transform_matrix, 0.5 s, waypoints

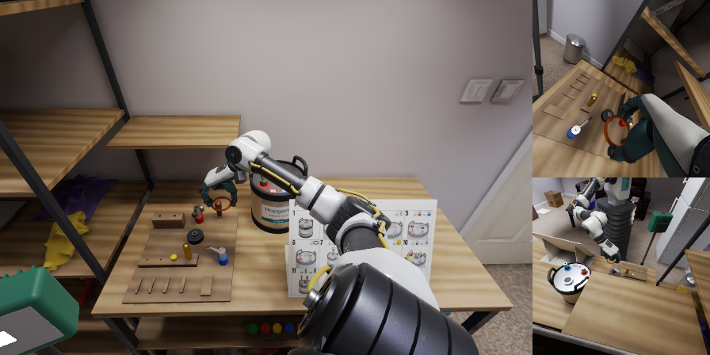R 472 -475 228, 0 0 -100, 88 47 0, 56, tips 14 10 125, 24 81 125, 6 82 126, -10 41 61, -22 40 55. Base. Head -56 38. Camera 40 -78 772, 44 -65 -62, -83 -56 0
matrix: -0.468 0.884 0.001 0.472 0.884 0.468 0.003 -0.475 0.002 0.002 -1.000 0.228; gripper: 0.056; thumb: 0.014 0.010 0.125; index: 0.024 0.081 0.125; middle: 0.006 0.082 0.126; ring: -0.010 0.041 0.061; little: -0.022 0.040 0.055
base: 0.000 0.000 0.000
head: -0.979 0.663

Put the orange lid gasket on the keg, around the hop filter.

matrix: -0.468 0.884 0.000 0.472 0.884 0.468 0.000 -0.473 0.000 0.000 -1.000 0.229; gripper: 0.041; thumb: 0.015 0.014 0.125; index: 0.024 0.078 0.125; middle: 0.007 0.079 0.125; ring: -0.010 0.041 0.060; little: -0.021 0.040 0.056
base: -0.002 -0.030 -0.002
